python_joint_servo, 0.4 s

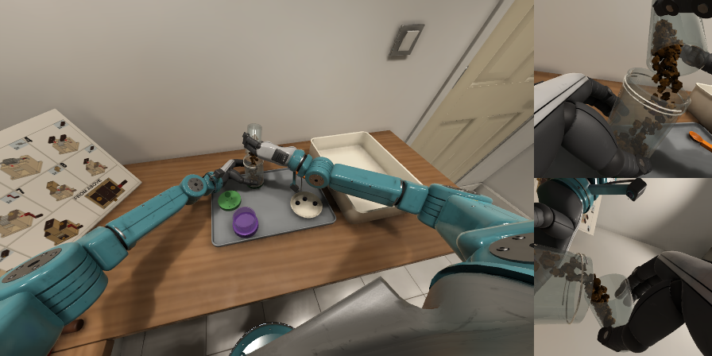R joints 37 53 -49 104 58 17 -60, 597 -188 992, 98 14 -13, -4 84 55, 42, tips 16 16 124, 21 73 125, 4 73 125. L joints 69 2 -85 52 118 -13 15, 579 -171 867, -21 -86 -47, -97 24 0, 59, tips 15 -8 124, 21 -82 125, 4 -83 125. Torso joints 277. Base. Head -24 47. Camera 152 -33 1331, 62 -28 -73, -41 -91 0
right.servo_j([0.646, 0.923, -0.848, 1.821, 1.005, 0.304, -1.053])
right.gripper.move(0.042)
right.move_thumb(0.016, 0.016, 0.124)
right.move_index(0.021, 0.073, 0.125)
right.move_middle(0.004, 0.073, 0.125)
left.servo_j([1.210, 0.036, -1.489, 0.913, 2.056, -0.222, 0.263])
left.gripper.move(0.059)
left.move_thumb(0.015, -0.008, 0.124)
left.move_index(0.021, -0.082, 0.125)
left.move_middle(0.004, -0.083, 0.125)
torso.move(0.277)
base.move(0.000, 0.000, 0.000)
head.move(-0.423, 0.825)

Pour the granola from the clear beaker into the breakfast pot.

right.servo_j([0.652, 0.920, -0.895, 1.795, 0.913, 0.402, -1.115])
right.gripper.move(0.027)
right.move_thumb(0.016, 0.030, 0.122)
right.move_index(0.021, 0.064, 0.124)
right.move_middle(0.004, 0.068, 0.124)
left.servo_j([1.208, 0.035, -1.486, 0.912, 2.056, -0.223, 0.260])
left.gripper.move(0.044)
left.move_thumb(0.017, -0.039, 0.119)
left.move_index(0.021, -0.061, 0.122)
left.move_middle(0.004, -0.071, 0.123)
